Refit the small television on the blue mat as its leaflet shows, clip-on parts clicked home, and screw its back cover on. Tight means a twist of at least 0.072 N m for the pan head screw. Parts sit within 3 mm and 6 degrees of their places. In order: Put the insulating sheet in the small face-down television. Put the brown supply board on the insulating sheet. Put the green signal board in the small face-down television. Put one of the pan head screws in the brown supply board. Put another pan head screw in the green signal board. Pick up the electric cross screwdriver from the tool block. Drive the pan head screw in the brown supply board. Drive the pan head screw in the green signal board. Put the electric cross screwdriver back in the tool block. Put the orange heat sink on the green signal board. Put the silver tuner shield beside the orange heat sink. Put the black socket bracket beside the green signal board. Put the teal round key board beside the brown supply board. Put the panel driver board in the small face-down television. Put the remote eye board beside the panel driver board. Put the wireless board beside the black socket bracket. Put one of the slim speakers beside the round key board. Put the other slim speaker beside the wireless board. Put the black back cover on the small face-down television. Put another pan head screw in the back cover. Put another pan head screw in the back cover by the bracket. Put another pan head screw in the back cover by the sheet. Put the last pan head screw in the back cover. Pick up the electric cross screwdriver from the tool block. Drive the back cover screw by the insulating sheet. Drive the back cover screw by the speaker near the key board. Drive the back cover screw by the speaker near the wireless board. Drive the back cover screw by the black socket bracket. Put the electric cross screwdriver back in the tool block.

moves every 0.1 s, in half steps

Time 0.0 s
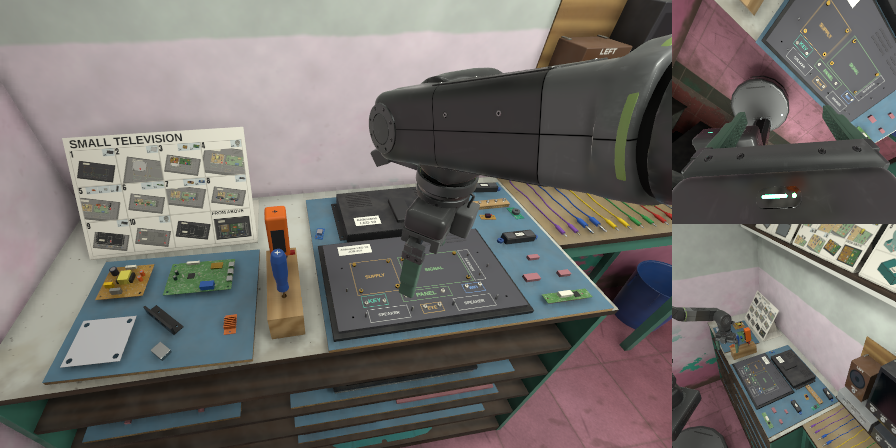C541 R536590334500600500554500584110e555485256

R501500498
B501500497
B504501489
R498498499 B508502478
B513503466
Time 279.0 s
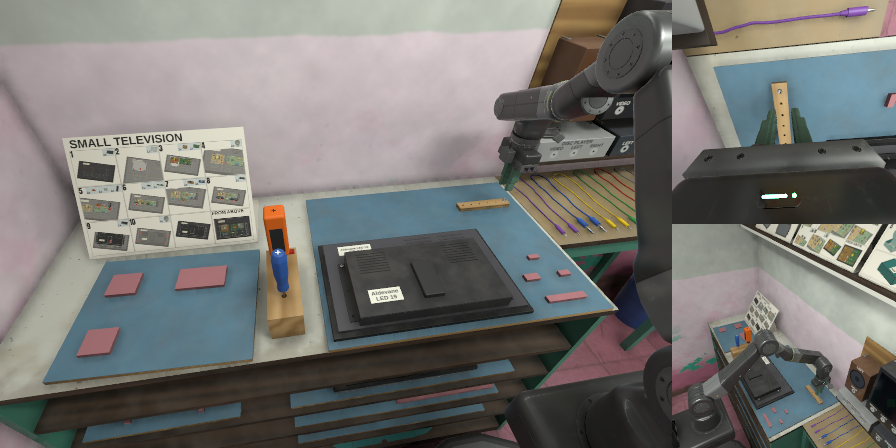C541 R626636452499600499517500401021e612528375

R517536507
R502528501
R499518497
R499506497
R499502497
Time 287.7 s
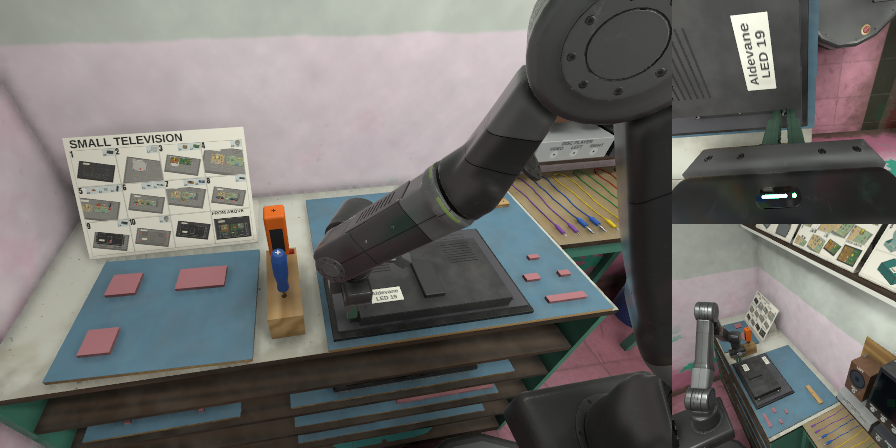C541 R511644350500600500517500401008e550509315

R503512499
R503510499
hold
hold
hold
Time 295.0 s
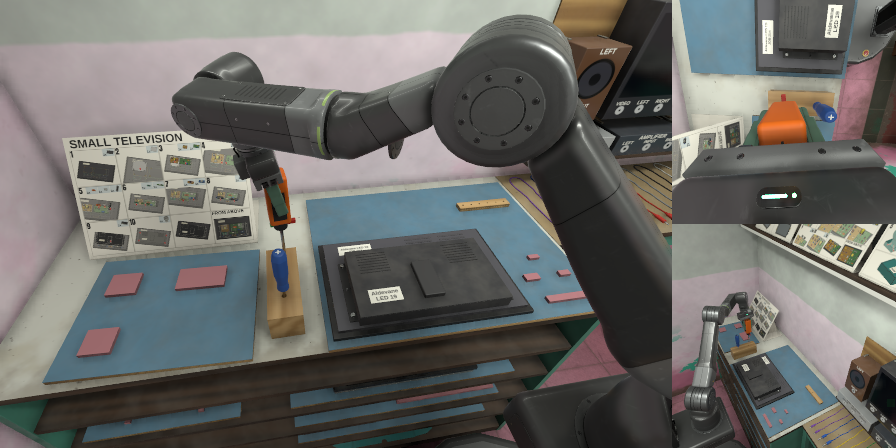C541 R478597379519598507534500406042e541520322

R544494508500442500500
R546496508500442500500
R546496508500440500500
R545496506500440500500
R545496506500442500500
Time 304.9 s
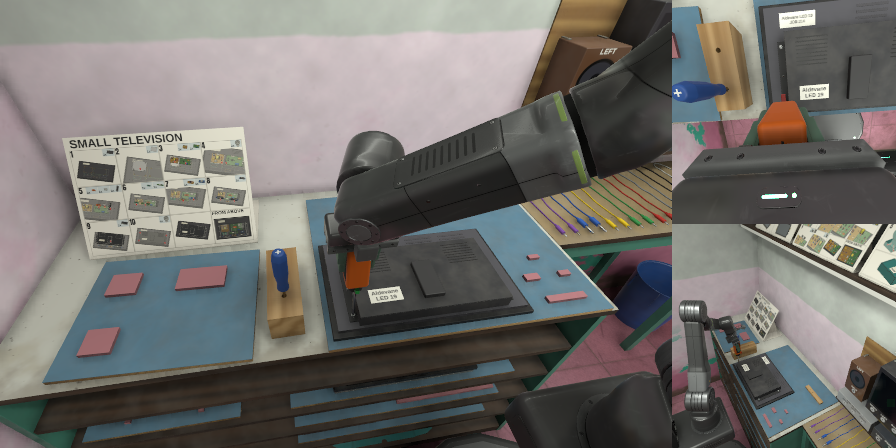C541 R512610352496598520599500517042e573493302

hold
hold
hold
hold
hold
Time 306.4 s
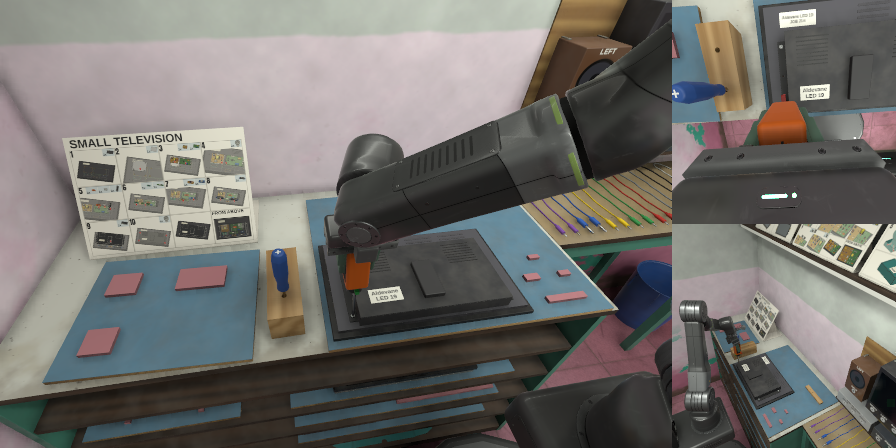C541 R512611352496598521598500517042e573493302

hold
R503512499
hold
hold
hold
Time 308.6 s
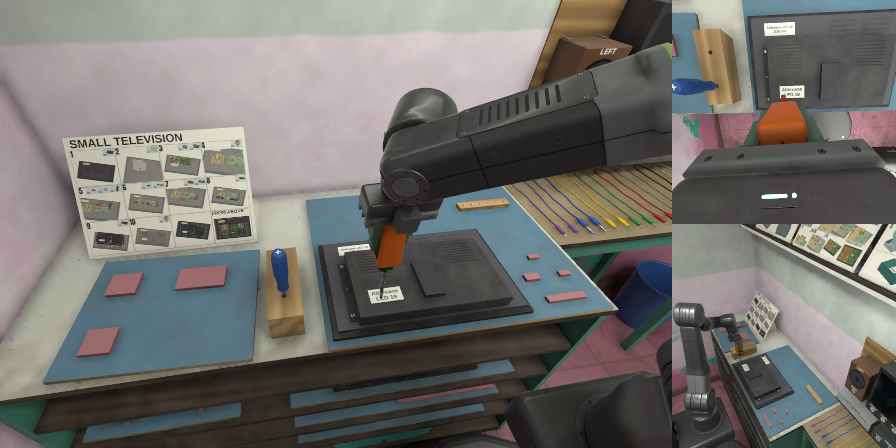C541 R528598354495598519598500522042e591487298

R606498516500502500500
R609498515500502500500
R609498515501504498500
R609498515
R606498516
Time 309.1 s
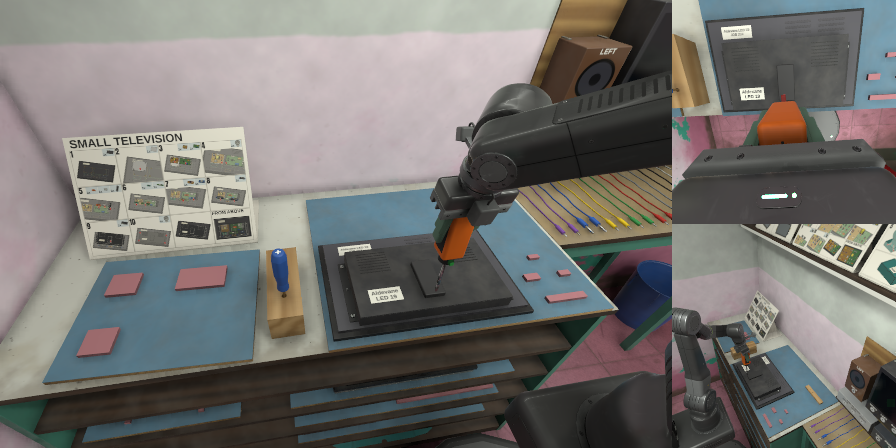C541 R557598359496598519598501519042e607484293

R606498516500502500500
R608498516
R609498515501502498500
R606498516501504498500
R600502515
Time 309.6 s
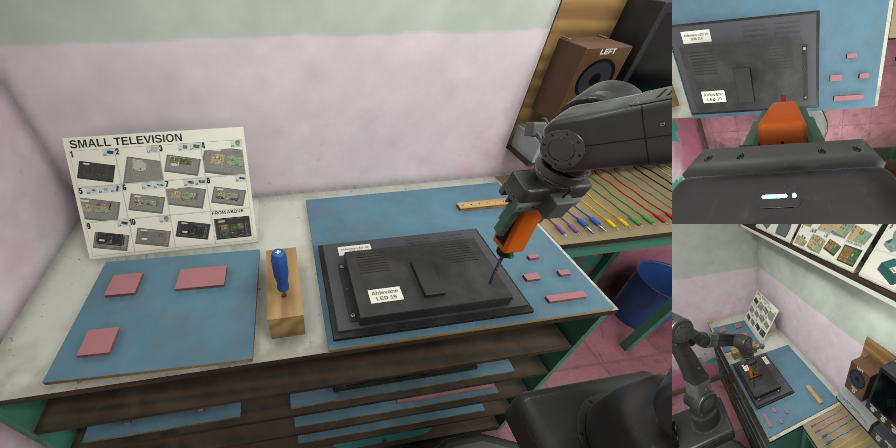C541 R586598364495598519598501518042e616484285

R587508514
R553520509
R520528504
R504522502
R500512500
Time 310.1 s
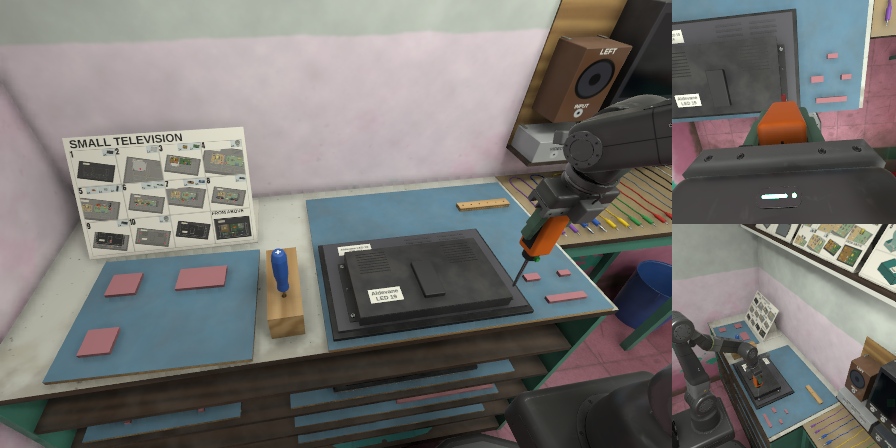C541 R598603366496598520599500517042e614484287

hold
hold
hold
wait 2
R498500499
hold
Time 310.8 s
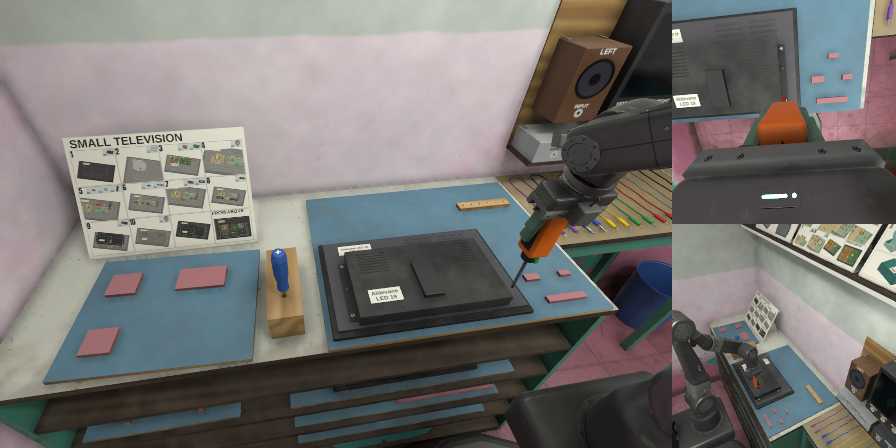C541 R598604366496598520599500517042e614484288

hold
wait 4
R500512500
R500524500502500501500
R500522500
R500514500
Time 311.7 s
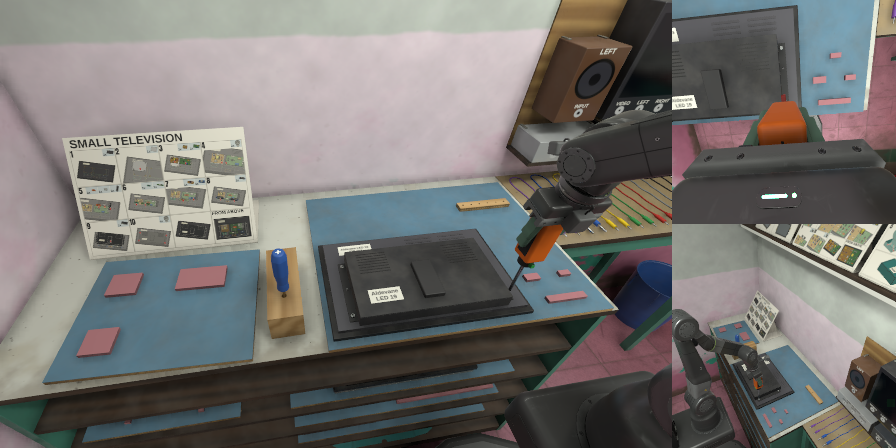C541 R597608366496598520599501517042e612484292

R500512500
R501512498
R500510500
R500514500
R500516500
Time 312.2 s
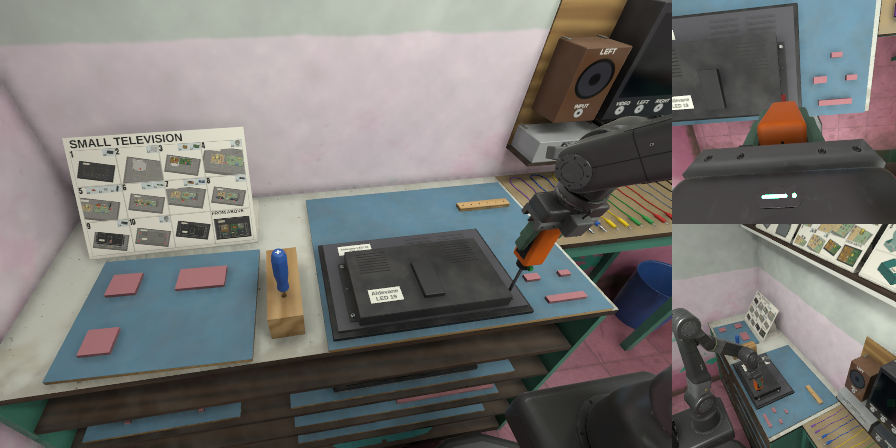C541 R598610366496598520598500517042e611484294

hold
hold
R500516500
hold
R500516500
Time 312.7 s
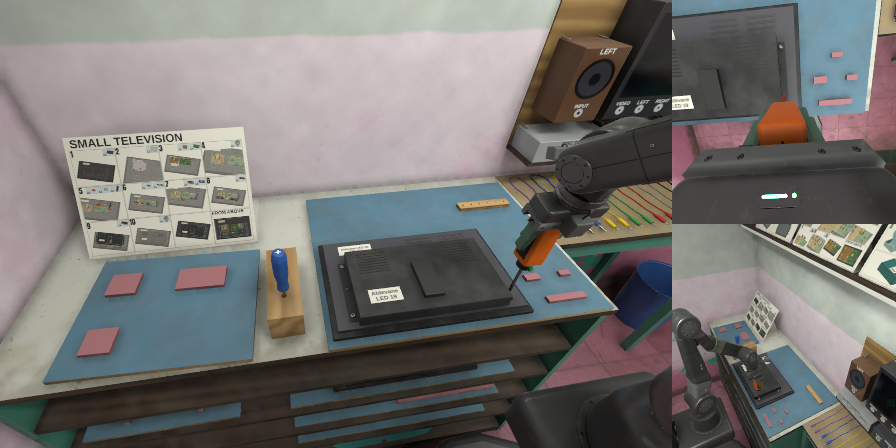C541 R598610366496598521598500517042e611484294

hold
R500516500
hold
R500516500
hold
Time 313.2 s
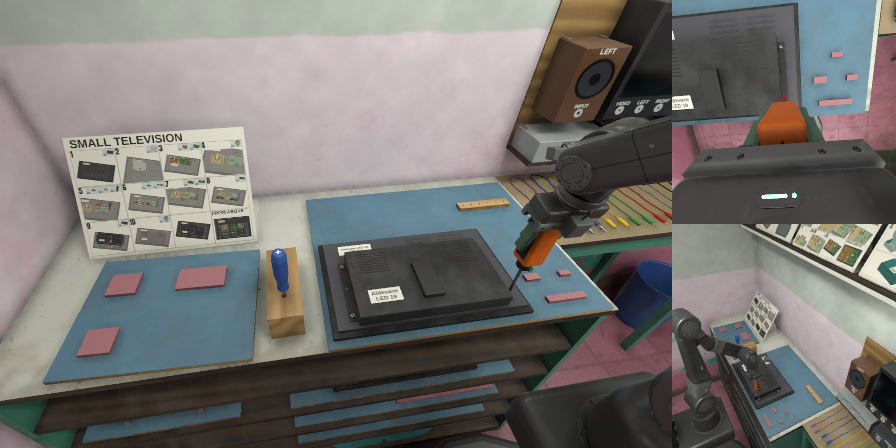C541 R598610366496598521598500517042e611484294

R500516500
hold
R500516500
hold
R500516500
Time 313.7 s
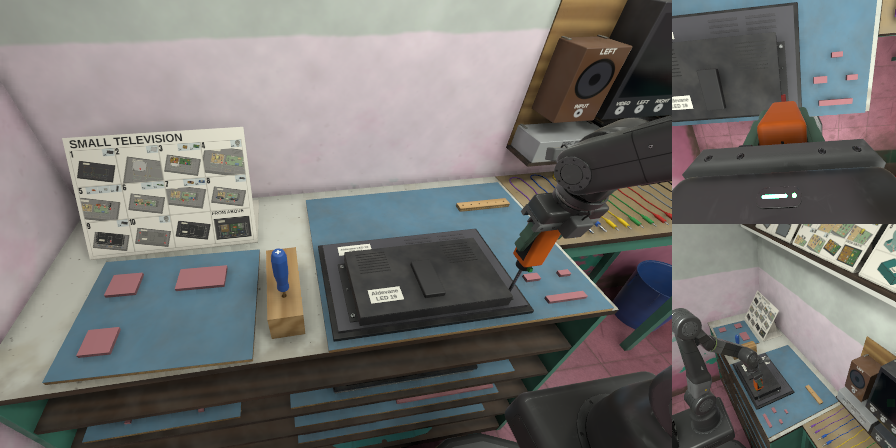C541 R598610366496598521598500517042e611484294

hold
R500516500
hold
hold
hold
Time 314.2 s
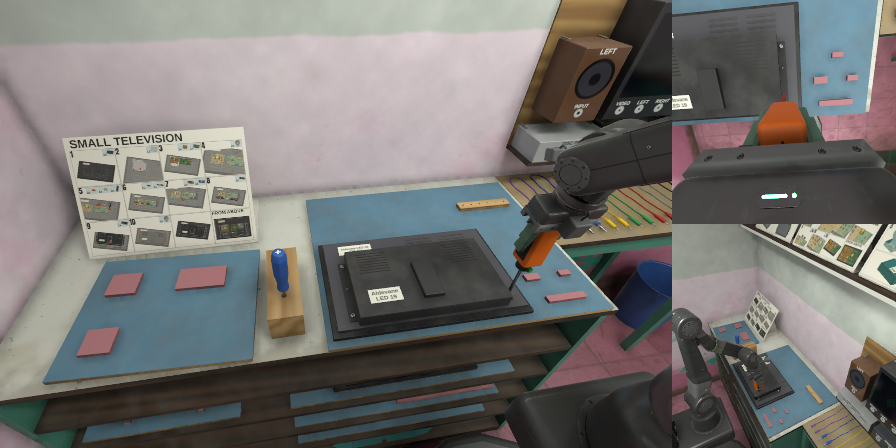C541 R597611366496598520598500518042e611484295

hold
hold
hold
R500514500
hold
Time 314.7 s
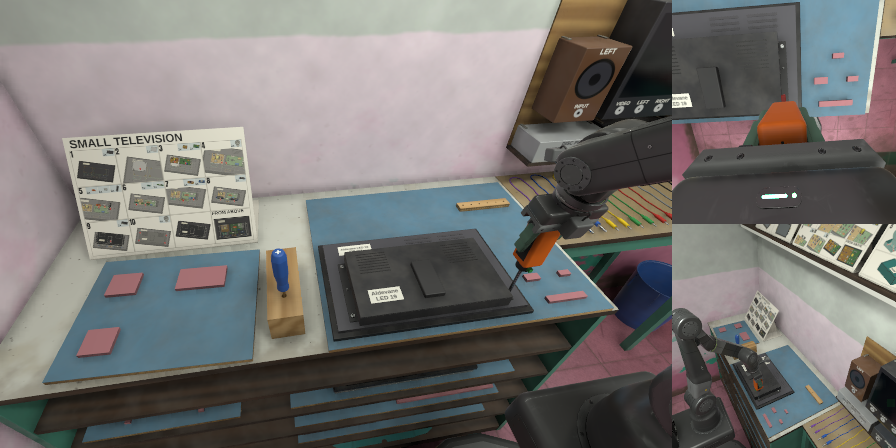C541 R598611366496598521598500519042e611484294

hold
hold
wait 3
R500506500500498500500
R500498500500494500500
R500492500499494502500
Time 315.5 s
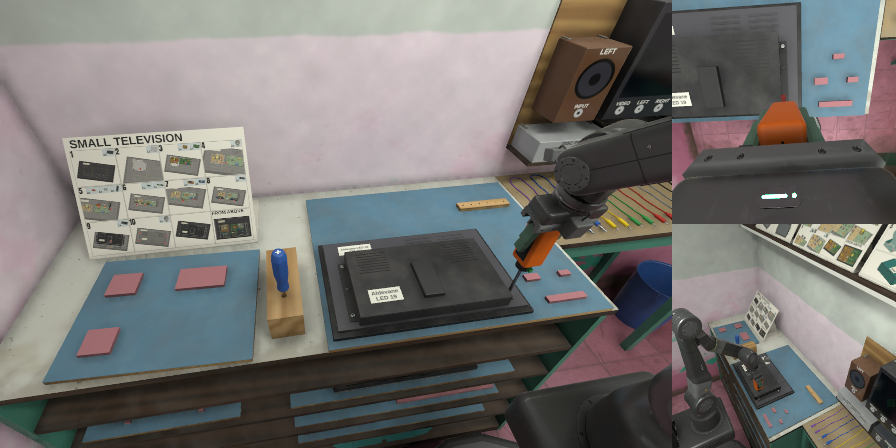C541 R597611366495598520598500521042e611484294

R500482500
R499466502500500500500
R498458510
R495470543500502500500
R489486580500504500500
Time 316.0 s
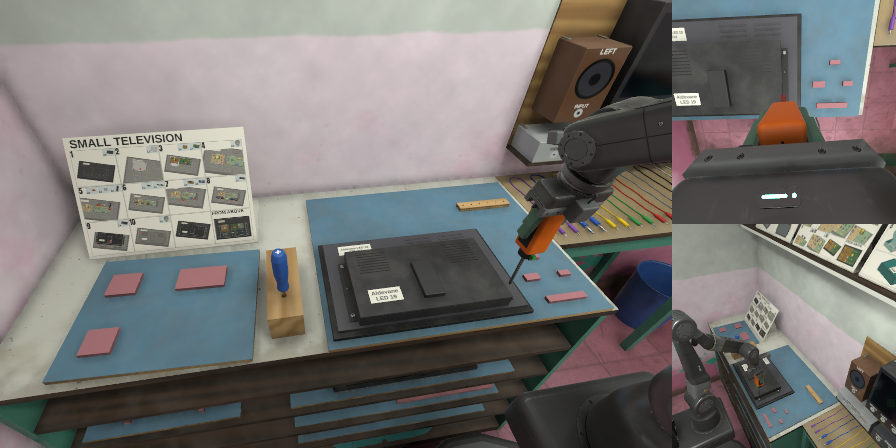C541 R597603370495598520598501522042e612484291

R486496598500504500500
R486498598500504500500
R489498589502504501500
R490498578503504499500
R492498555
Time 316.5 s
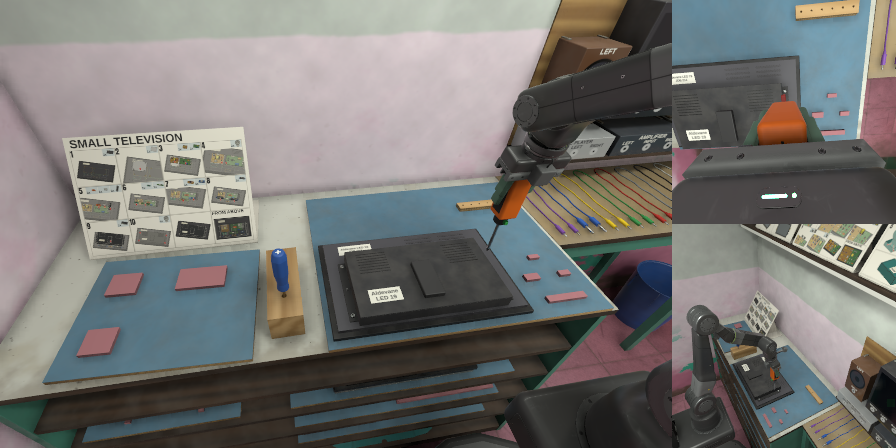C541 R593603395496598520598500518042e605487312

R494498534
R498500514
R500504504
hold
hold
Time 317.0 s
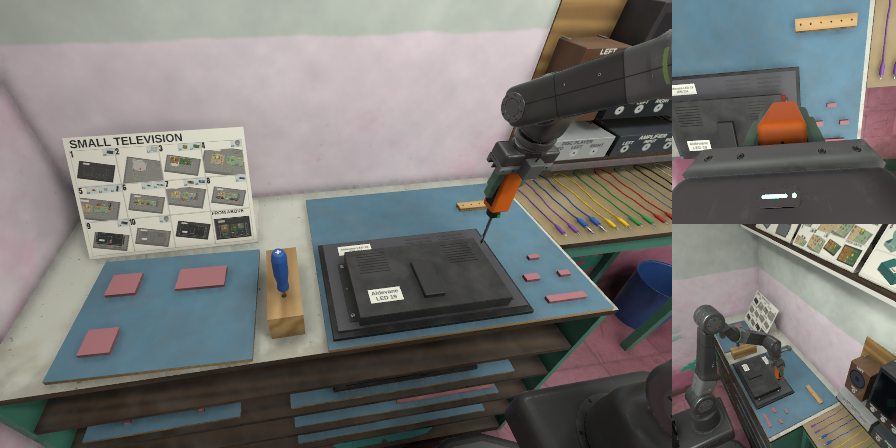C541 R592604400496598521598500518042e603489317

hold
hold
hold
R500496496
hold
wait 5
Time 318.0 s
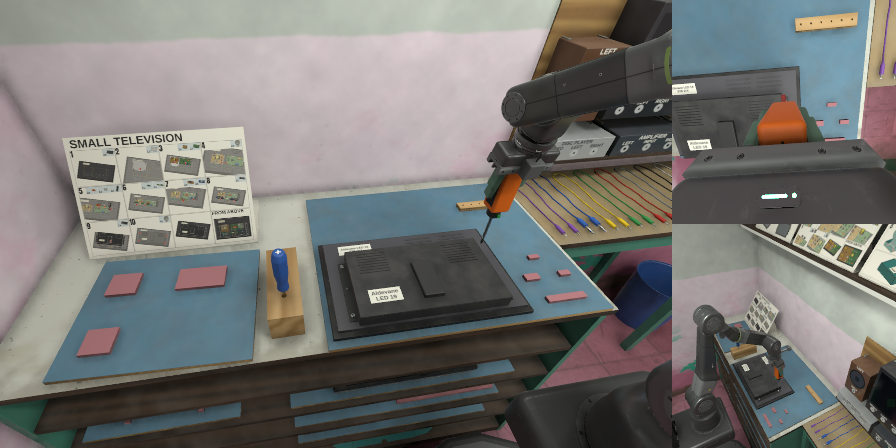C541 R592604400496598521598500518042e603488316

R501512498
R501524498
R501522498
R501514498
R502510496
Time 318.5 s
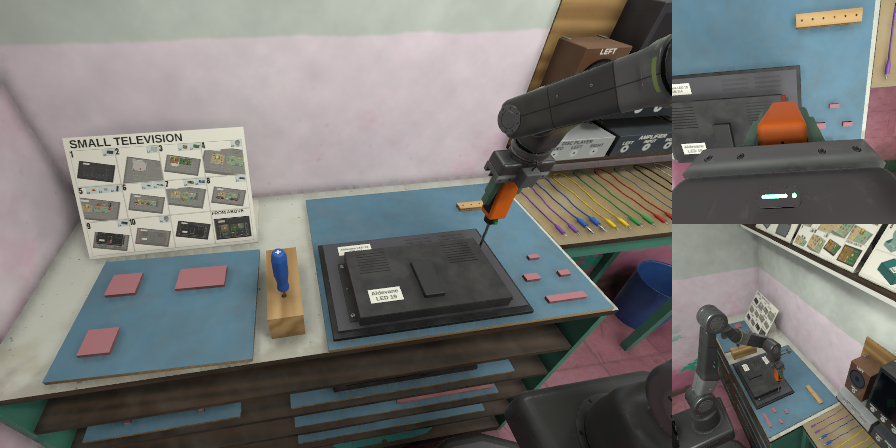C541 R592609400496598521598500518042e602489320

R501510498
R501510498
R501514498
R501516498
hold
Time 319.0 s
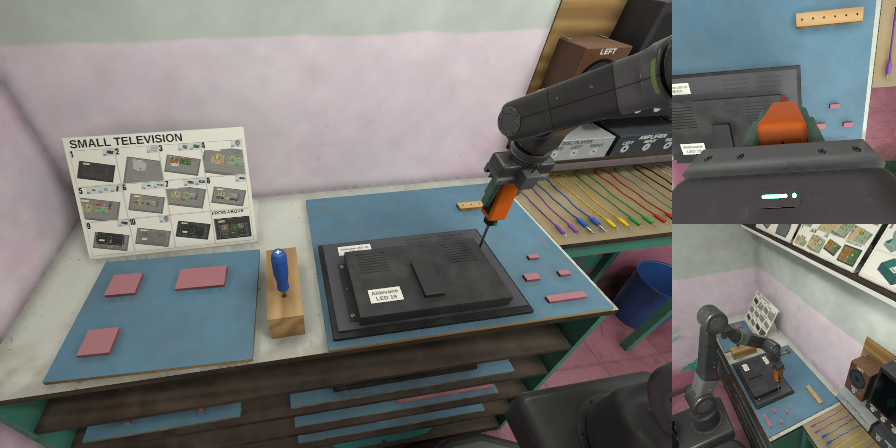C541 R592610400496598521598500518042e602490320

hold
R500516500
hold
R500518500
hold
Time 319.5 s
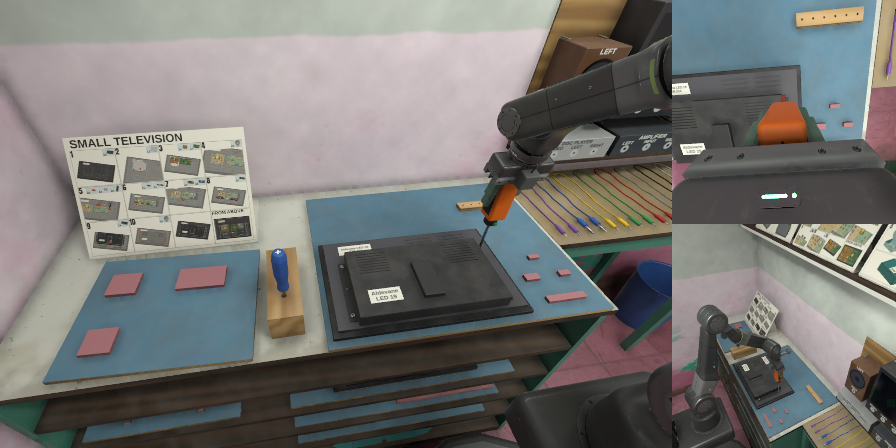C541 R592610400496598521598500518042e602490321

hold
hold
hold
hold
R501516498
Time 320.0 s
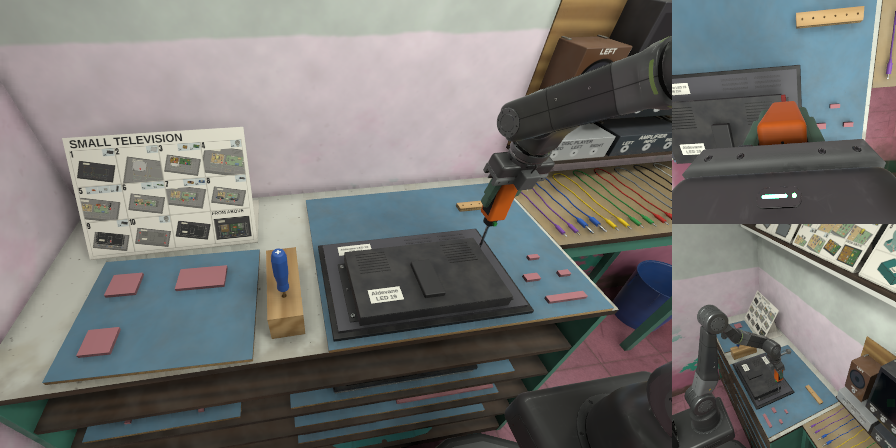C541 R592610400496598521598500518042e602490321

hold
R501516498
hold
R500516500
hold
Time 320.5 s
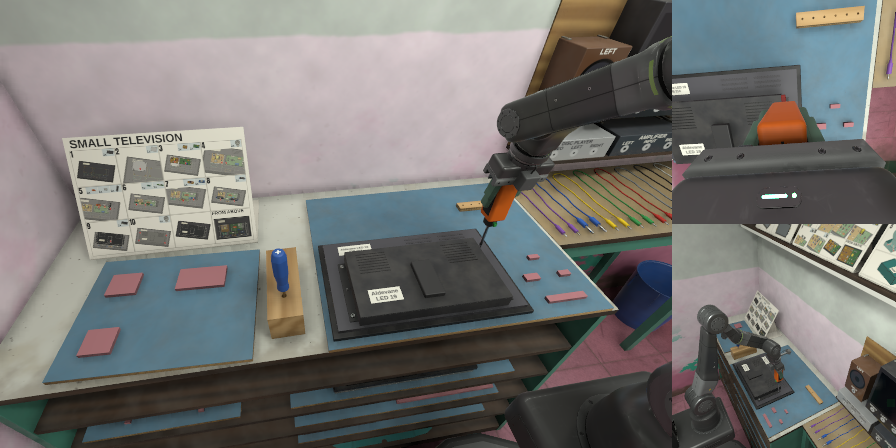C541 R592611400496598521598500518042e602490321

hold
R501516498
hold
hold
hold
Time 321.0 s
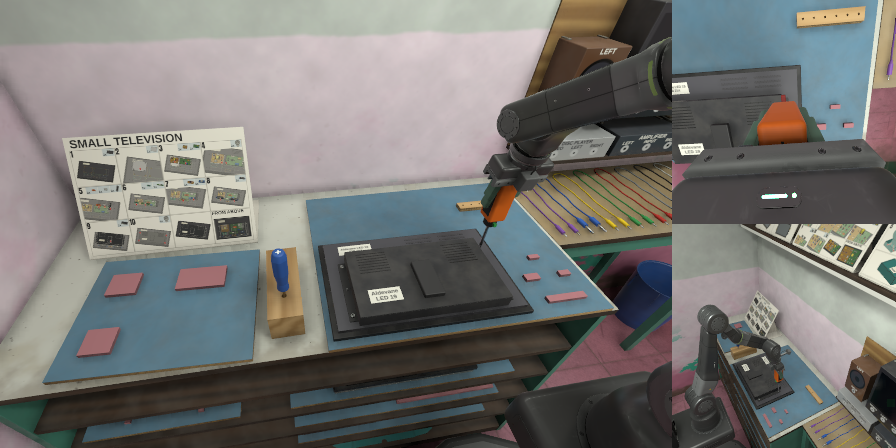C541 R592611400496598521598500519042e602490321

hold
hold
hold
hold
hold
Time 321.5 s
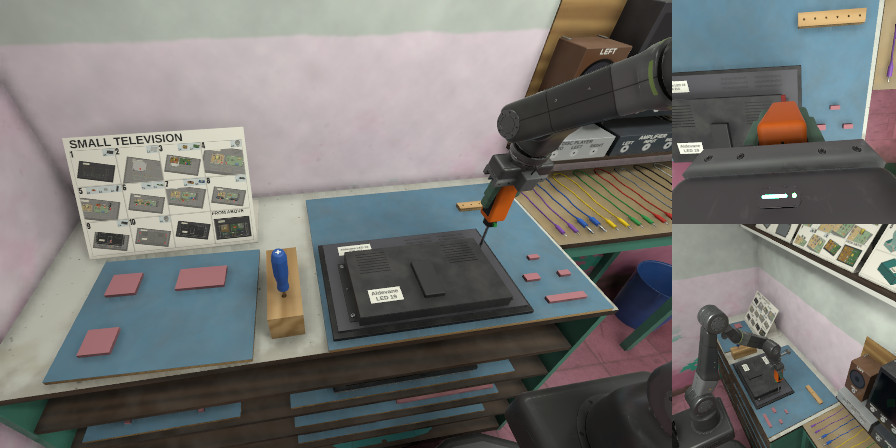C541 R592611400496598521598500520042e602490321

hold
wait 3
R500506500500498500500
R500498500500494500500
R501490498500494500500
R501478498
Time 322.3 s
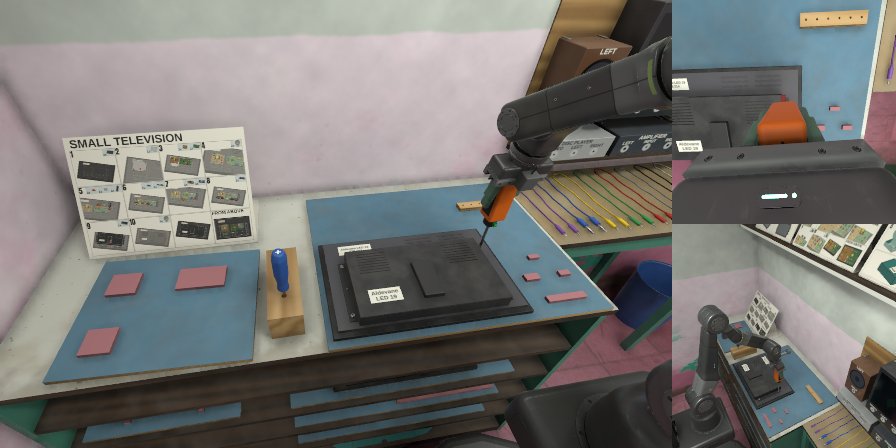C541 R592610400495598520597500523042e602490320

R505458498
R504442500500502500500
R483432495500512500500
R454436492500522500500
R425458487500530500500
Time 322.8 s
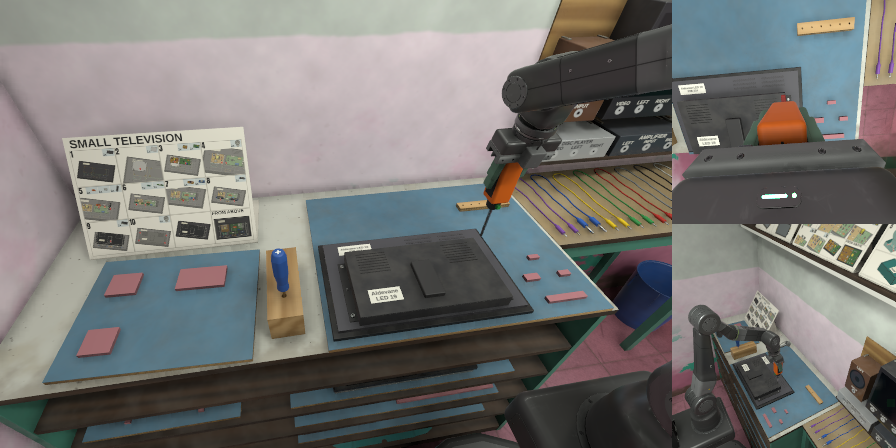C541 R588596399497598521599500514042e604487311

R407486483499536502500
R401498483499538502500
R401500483500538500500
R401498483500540500500
R399498482501540503500
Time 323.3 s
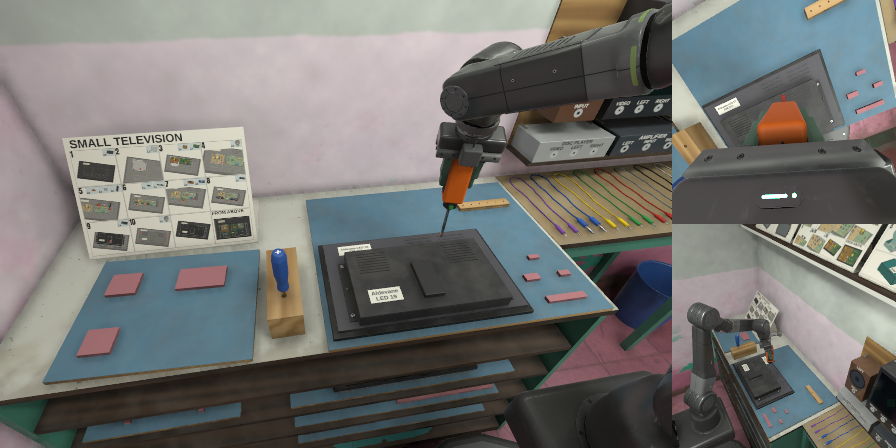C541 R562594394505598520598499479042e594489312

R401498483501538503500
R402498481499538502500
R402498481499538502500
R402498481500538500500
R401498483500540500500
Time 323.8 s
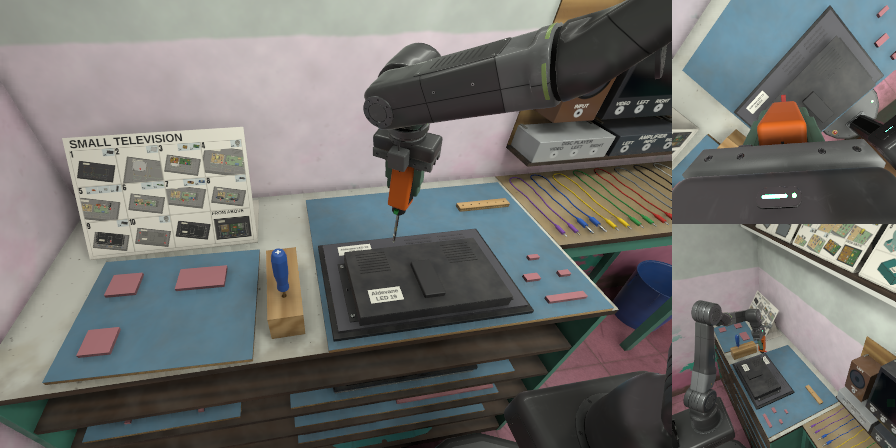C541 R534594389512598518584500446042e579494316

R401498483501540503500
R404498482501538503500
R404496480500538500500
R402498481500538500500
R402498481499538502500
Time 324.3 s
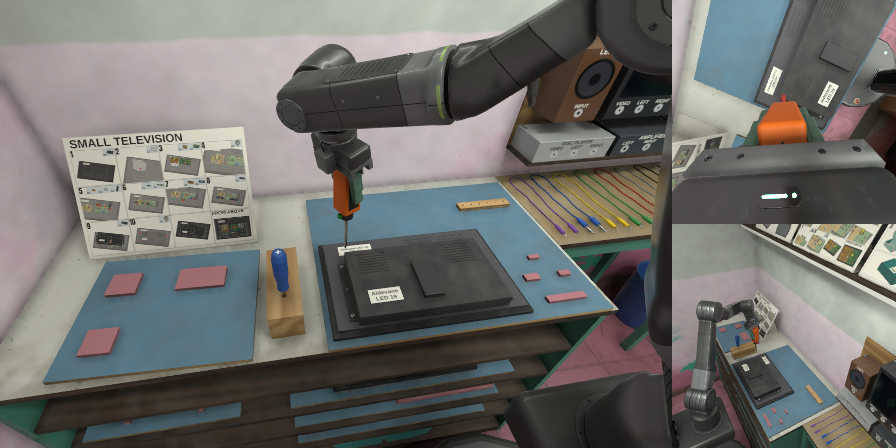C541 R507595384518598513558500419042e561503319

R402498481499538502500
R402496481502538501500
R404496482502538501500
R410498482499536502500
R433500485499526502500
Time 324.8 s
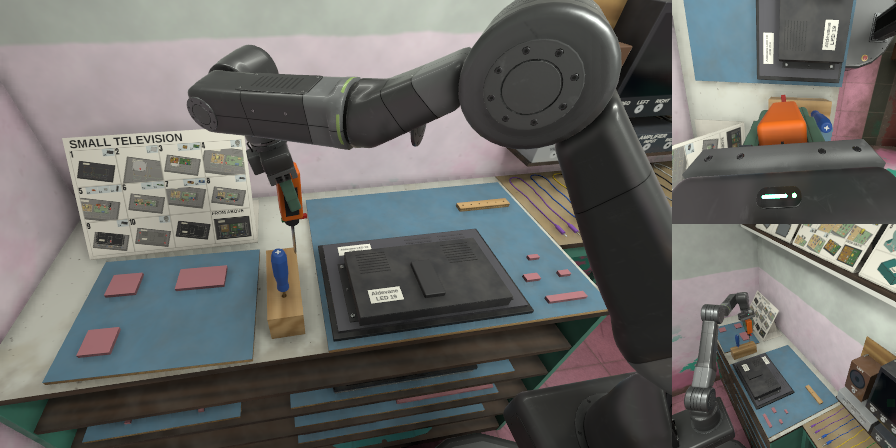C541 R480595379520598506526500404042e542519322

R458504491500518500500
R483504495
R497506497
R502502496
hold
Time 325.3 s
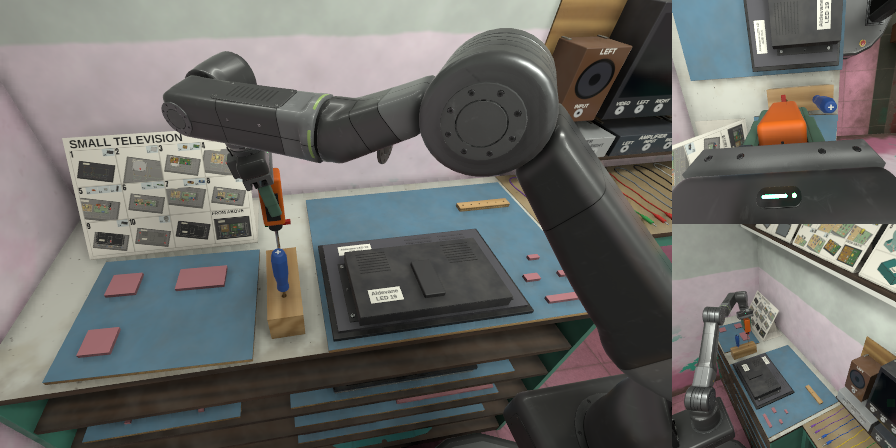C541 R474597377521598504518500402042e537524323

hold
R503496499
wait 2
R504496500
hold
R505494498
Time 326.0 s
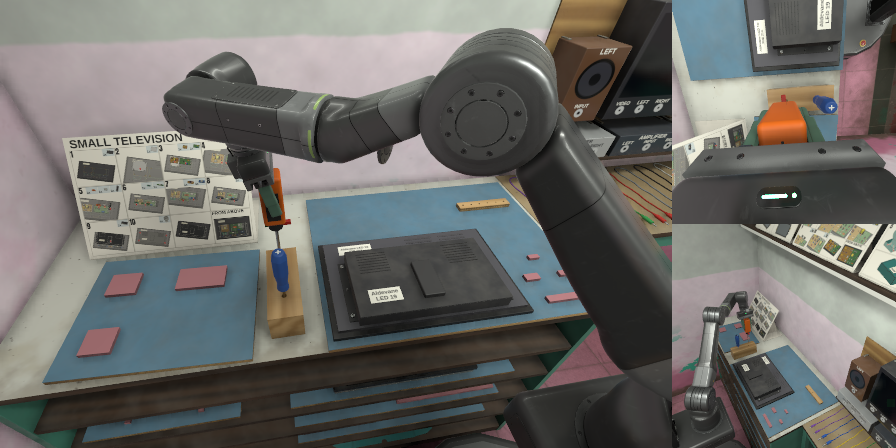C541 R474597378521598504519500402042e537524323

hold
hold
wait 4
R503510497
R504526495
R503528497
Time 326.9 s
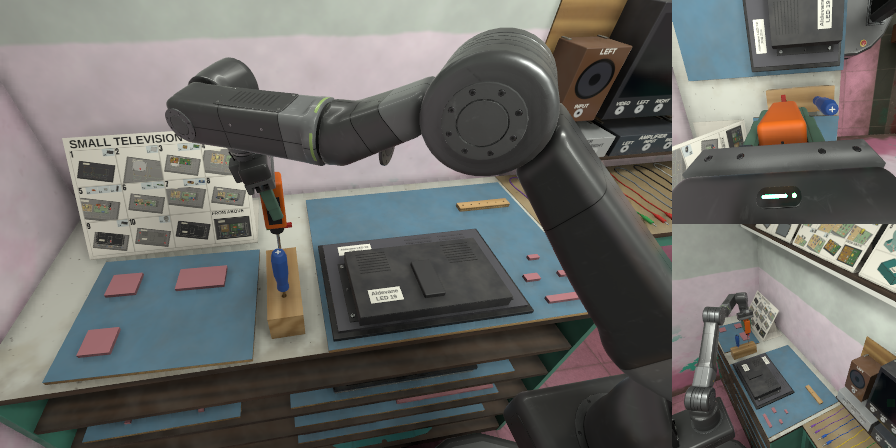C541 R475600377521598504519500402042e537524323

R503524497
R503524499
R503530499
R503538499
R503544497
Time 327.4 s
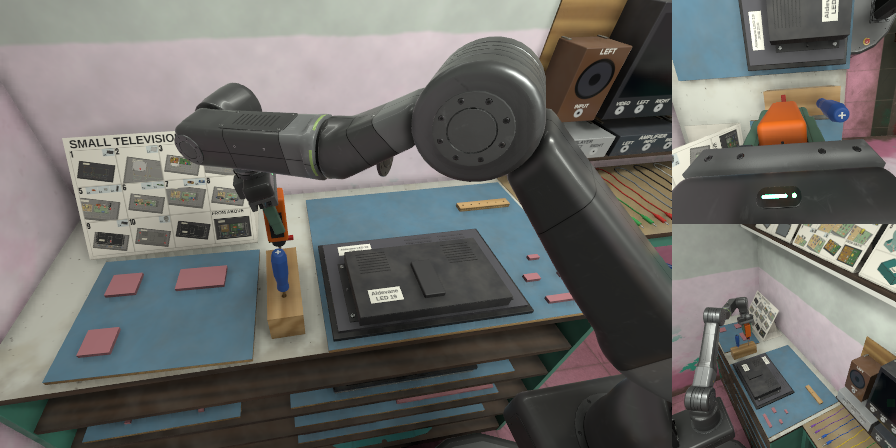C541 R475609377521598504519500402042e536526324

R503540497
R503532499
R503522499
R503514497
R503504497
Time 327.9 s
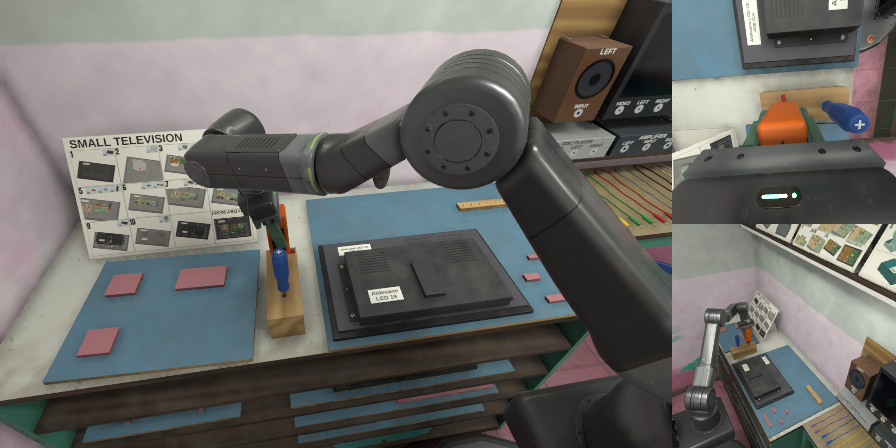C541 R475618377521598504519500402042e534529324

hold
R503496499
hold
R503498499500500500530
hold
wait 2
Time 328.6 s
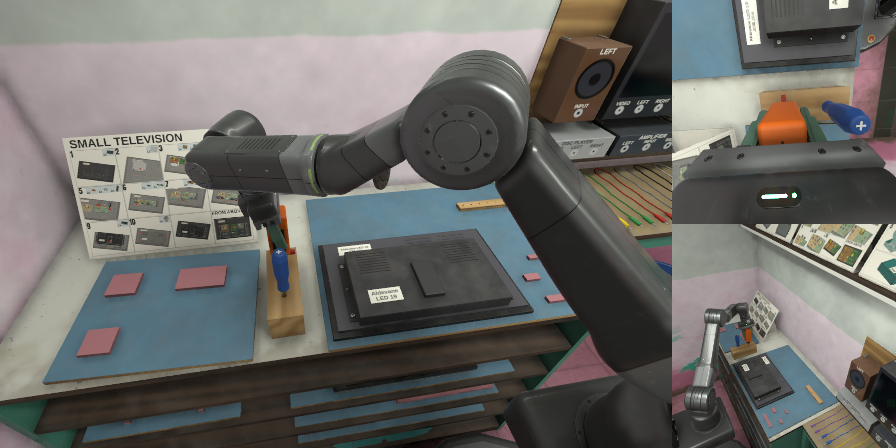C541 R475618377521598504519500402057e534529324

hold
hold
R501494498
R503476499
R503452497
